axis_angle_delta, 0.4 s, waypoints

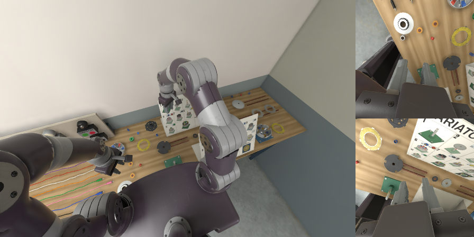R 478 -137 1166, -1 0 -100, 55 -83 0, 30. L 237 178 1158, -1 0 -100, 85 -53 -1, 29. Base. Camera 9 -25 1755, 54 -20 -82, -34 -94 0

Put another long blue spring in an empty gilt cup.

right position: 1.3 8.2 -3.5; rotation: 0.10 -0.03 -0.99 4.2
left position: 0.0 0.0 0.0
base: 0.0 0.0 0.0
